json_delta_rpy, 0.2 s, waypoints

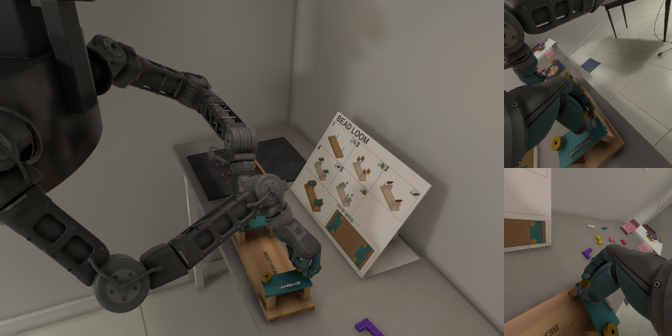R 611 -67 97, 1 0 -100, 89 -46 1, 18, tips 20 27 125, 23 60 126, 6 61 126, -10 43 56. L 439 72 95, -1 1 -100, -29 96 1, 18, tips 15 -28 125, 24 -61 126, 6 -63 125, -10 -43 56. Base. Camera 586 -791 866, -11 82 -56, 99 14 0

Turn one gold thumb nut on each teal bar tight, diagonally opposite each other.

{"right": {"position": {"x": -0.7, "y": -0.1, "z": 1.1}, "grip": 0.31, "thumb": {"thumb_x": -0.3, "thumb_y": -7.0, "thumb_z": 0.1}, "index": {"index_x": 0.5, "index_y": 9.2, "index_z": 0.0}, "middle": {"middle_x": 0.0, "middle_y": 8.6, "middle_z": 0.0}, "ring": {"ring_x": 0.1, "ring_y": -1.3, "ring_z": 1.3}}, "left": {"position": {"x": 0.5, "y": 0.1, "z": -0.1}, "rotation": {"roll": 0.0, "pitch": 0.0, "yaw": -0.1}, "grip": 0.03, "thumb": {"thumb_x": 3.6, "thumb_y": -15.5, "thumb_z": -4.0}, "index": {"index_x": -1.9, "index_y": 9.9, "index_z": -3.2}, "middle": {"middle_x": -0.2, "middle_y": 6.6, "middle_z": -2.8}, "ring": {"ring_x": 0.0, "ring_y": 0.9, "ring_z": -0.1}}, "base": {"forward": 0.0, "left": 0.1, "turn_left": 0.0}}
